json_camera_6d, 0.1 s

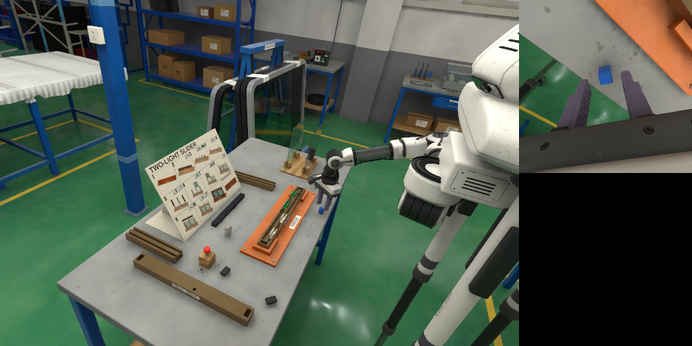R 272 136 1256, -9 84 53, -47 -50 73, 38. Base. Camera 804, 9 -85 -53
{"arm": {"position": [0.272, 0.136, 1.256], "rotation": [-0.879, 0.178, -0.443, -0.468, -0.505, 0.725], "gripper": 0.038}, "base": [0.000, 0.000, 0.000]}

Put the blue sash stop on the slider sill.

{"arm": {"position": [0.270, 0.149, 1.265], "rotation": [-0.878, 0.179, -0.444, -0.469, -0.505, 0.725], "gripper": 0.038}, "base": [0.000, 0.000, 0.000]}
